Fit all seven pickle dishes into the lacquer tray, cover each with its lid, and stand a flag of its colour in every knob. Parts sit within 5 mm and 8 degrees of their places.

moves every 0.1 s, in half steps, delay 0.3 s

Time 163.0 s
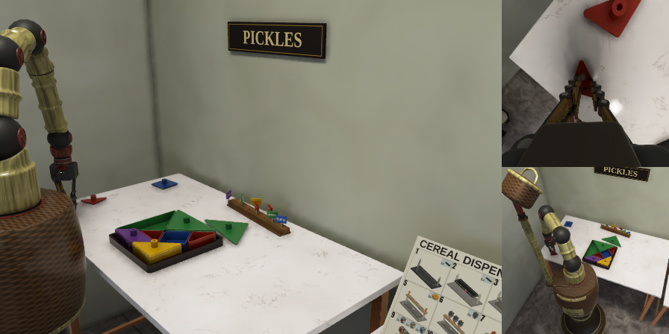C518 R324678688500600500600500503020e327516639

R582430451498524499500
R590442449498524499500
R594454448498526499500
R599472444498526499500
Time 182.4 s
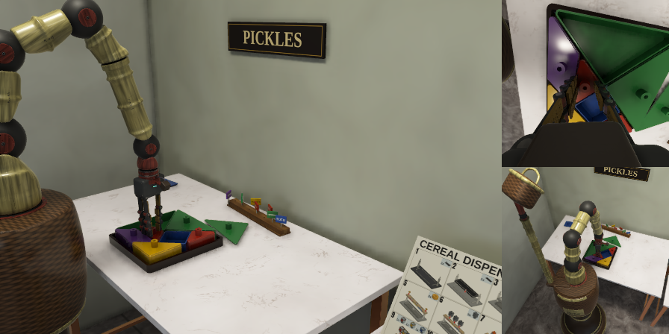C518 R418668617499600500562500579036e386502595

R498488501
R498476501
R498464499
R498460499
R502470501
R512486505
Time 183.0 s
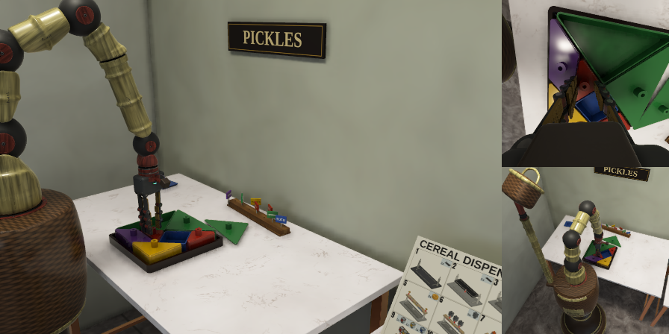C518 R418665617499600500562500579036e385500594

R536496517500502500500
R560498529500504500504
R582498542500504500500
R594498549500506500500
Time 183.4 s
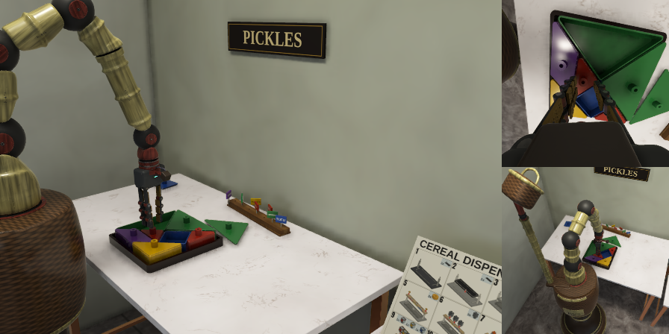C518 R419660618499600501562500579036e382497592

R601498551500508500500
R601496551501508498500
R601496551501508498500
R599496552501508498500
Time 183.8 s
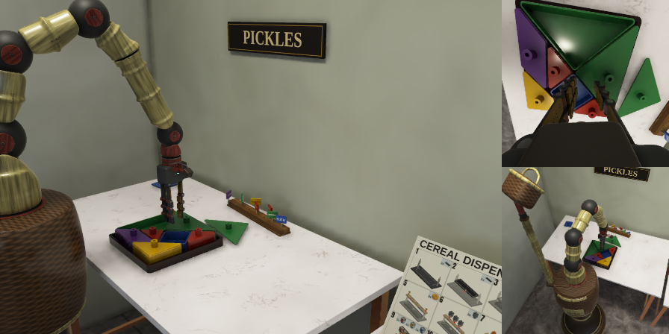C518 R440660628498600500566501576037e393504598

R598498550501508498500
R594498547501508498500
R579502541499506498500
R563510535
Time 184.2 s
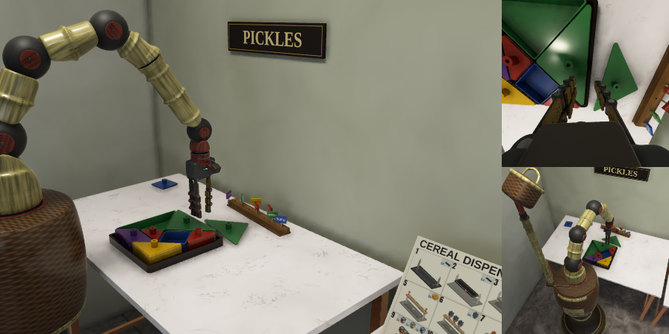C518 R460660638499600500569501572040e401510601

R542524524501502498500
R525530514
R510524506
R502512501
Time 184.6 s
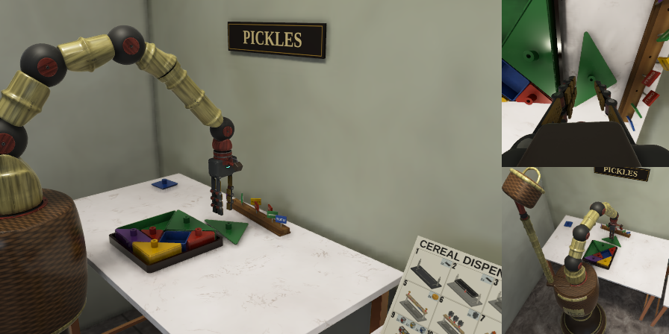C518 R476662646499600500572501570040e410521606

R498504499
R496500499499500498500
hold
hold
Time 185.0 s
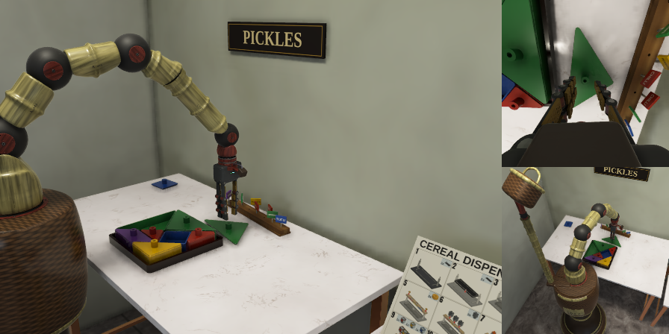C518 R479668648499600500572500569040e413526608

R498506499
R496516499
R496528499
R496532501500500500488
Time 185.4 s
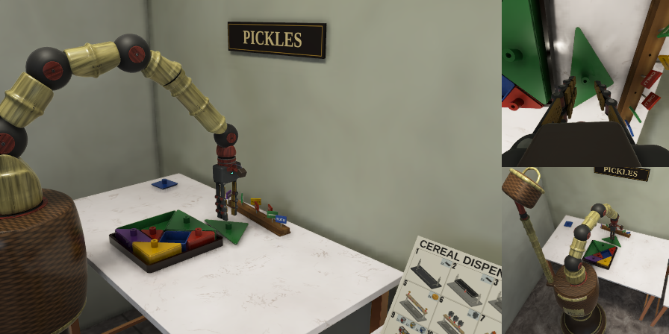C518 R479668648500600500572500569040e413527608

R496530499
R498520499
R498514499
R498510499
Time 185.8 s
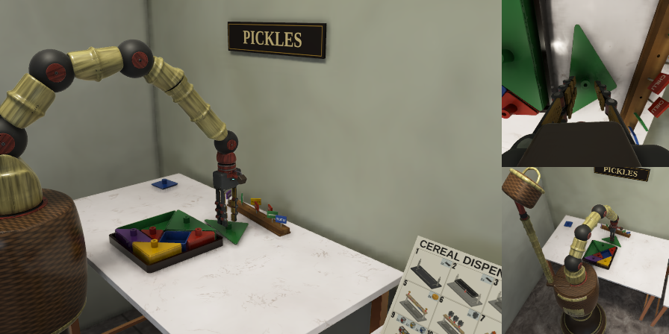C518 R478675648499600500572501569040e415531609

hold
R498500499
R498496499500500500472
hold
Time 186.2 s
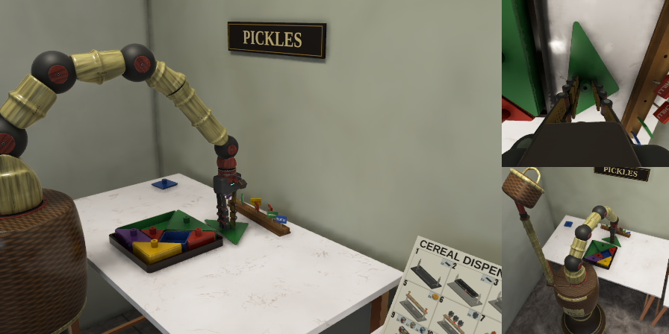C518 R479678648500600500572500569028e416534610

hold
hold
hold
hold
hold
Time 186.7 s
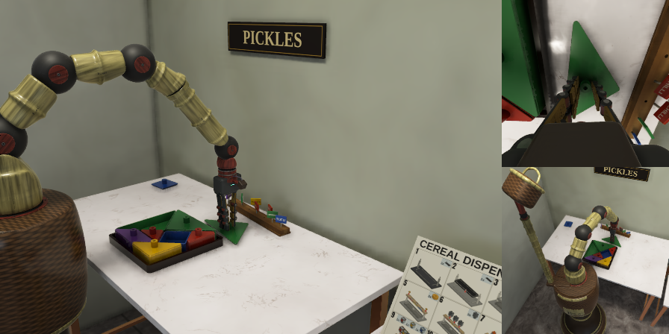C518 R479678648499600500572500569024e416534610

hold
hold
hold
hold
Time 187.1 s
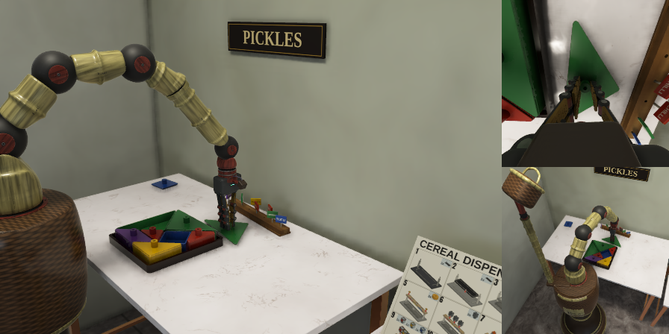C518 R479678648499600500572500569021e416534610

hold
R496496499
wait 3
R496490501
R496478501
R496452499501504498500
R493430498501508498500
R482418496500520500500
